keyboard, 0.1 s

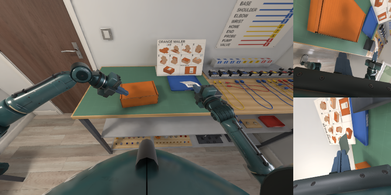R 279 355 442, -14 12 98, 1 99 -12, 0. L -107 337 371, 61 74 29, 73 -66 15, 0. Base. Head 0 45. Camera 1354, 0 71 71, 100 0 0

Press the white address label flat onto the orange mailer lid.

R> a27 r2 w8 k1 q1 L> a11 r5 w22 i2 e1 j3
